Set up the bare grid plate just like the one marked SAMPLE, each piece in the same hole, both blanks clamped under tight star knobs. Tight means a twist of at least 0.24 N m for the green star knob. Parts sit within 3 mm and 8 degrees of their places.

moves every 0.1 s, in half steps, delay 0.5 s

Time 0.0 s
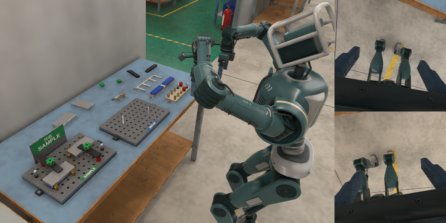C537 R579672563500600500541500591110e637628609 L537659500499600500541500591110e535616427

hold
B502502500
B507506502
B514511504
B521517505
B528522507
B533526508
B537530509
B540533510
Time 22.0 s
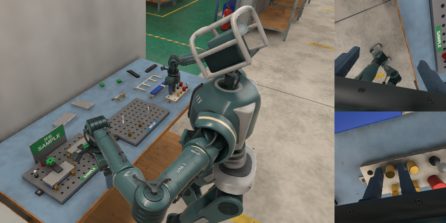C537 R515732602501600500551500586028e585653592 L450692403500600500454500589110e492643343

R500494500
R500486500
R500476500
R500470500
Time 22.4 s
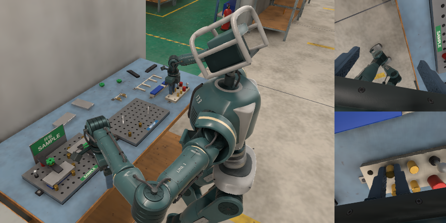C537 R515732602501600500551500586015e585653592 L450692403500600500454500589110e492643343

R490464484
R474456456e484488503
R457454433e466482506 Le501494502
R447462417
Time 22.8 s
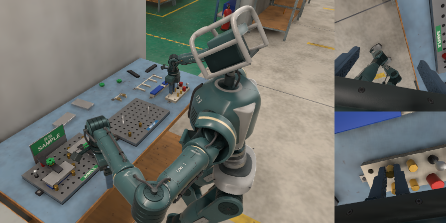C537 R515730602501600500551500586015e585653592 L450692403500600500454500589110e492643343

R445470411
R444474407
R442478408
R441484406e417478493
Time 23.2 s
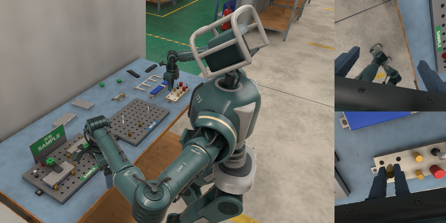C537 R511721596501600500551499586015e585651592 L450691403500600500454500589110e492642343

R441488406
R441488406
R441494406
R441502406
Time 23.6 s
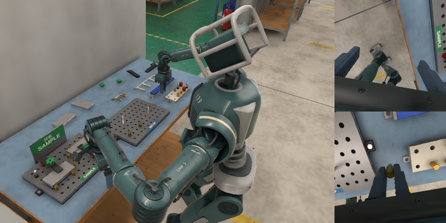C537 R499714577501600501551499586015e573648593 L450691403500600500454500589110e492642343

R442510408
R444520409e412498457
R451538422e420508454
R462558441e437522461
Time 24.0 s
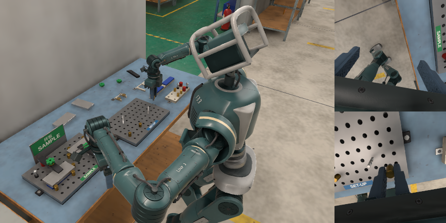C537 R486712556501600501551499586015e554644590 L450691403500600500454500589110e492643343

R479558465
R491536486
R497514499
hold
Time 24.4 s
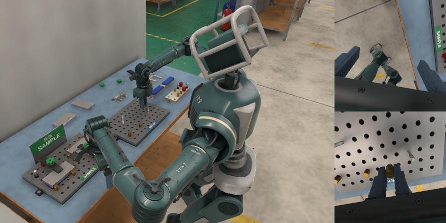C537 R474715536502600500551499586015e533643582 L450691403500600500454500589110e492642343

hold
hold
hold
hold
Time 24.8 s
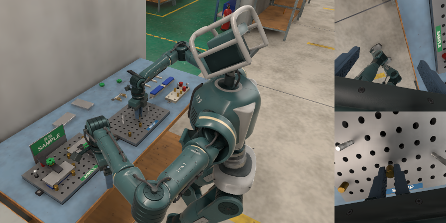C537 R470725529501600500551499586015e524647576 L450692403500600500454500589110e492642343

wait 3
R500502500
R500506500
R500508500
R500510500
R500510500
R502510499
R502510499
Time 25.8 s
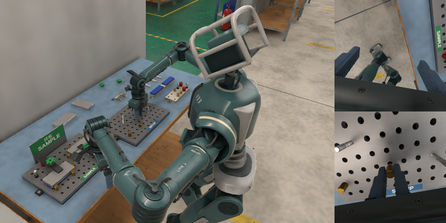C537 R470725530501600500551499586015e524648576 L450692403500600500454500589110e492642343

R500510500
R500510500
R500510500
R500508500
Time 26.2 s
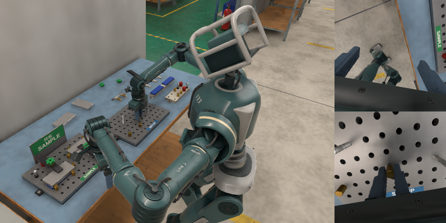C537 R470728530501600500551499586015e523649576 L450692403500600500454500589110e492642343

R500506500
hold
R500502500
hold
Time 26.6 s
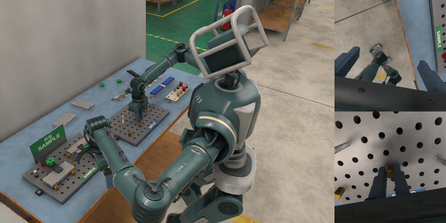C537 R470730530501600500551499586015e523650576 L450692403500600500454500589110e492642343

hold
R500500500500500500513
R500498500
R500490500
R501480504
R512458515
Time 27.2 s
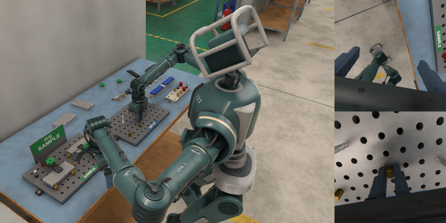C537 R470731530501600500551499586015e523651576 L450692403500600500454500589110e492642343

R525440527
R540444547
R552460564
R560476574
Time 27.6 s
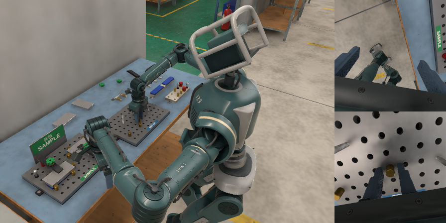C537 R470729530501600500551499586028e523650576 L450692403500600500454500589110e492642343

R561486576e587492537
R563494577
R563498577
R563504577
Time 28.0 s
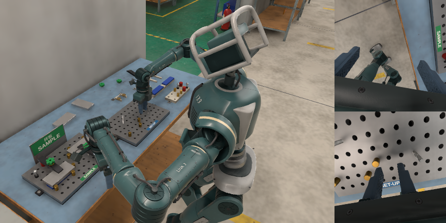C537 R477718538501600500551499586028e531645581 L450692403500600500454500589110e492642343

R561506576
R563510575
R563512575
R563516575
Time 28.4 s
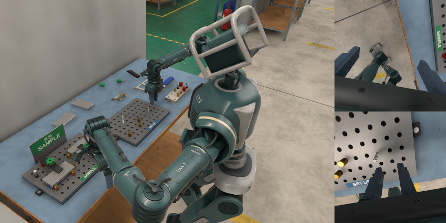C537 R490715554501600500551500586028e551644590 L450692403500600500454500589110e492642343

R561518576
R561522576
R560526572
R552534564
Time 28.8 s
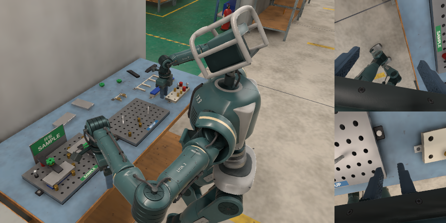C537 R504717571501600500551500586028e572648593 L450692403500600500454500589110e492642343

R544542552501502497500
R525542529
R508536510
R498520501
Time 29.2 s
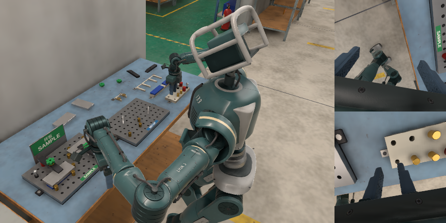C537 R518721588501600500551500586028e589652591 L450692403500600500454500589110e492642343

hold
hold
R500500500500500500472
hold
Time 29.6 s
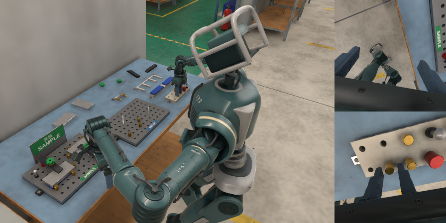C537 R525730597502600500552499586028e596653589 L450692403500600500454500589110e492642343

hold
hold
R500498500
R500490500
R499480498
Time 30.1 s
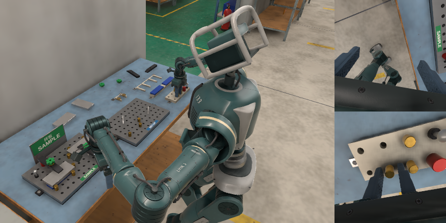C537 R525732597502600500552499586026e595653589 L450692403500600500454500589110e492642343

R499472498
R496470495
R476466479
R452464460
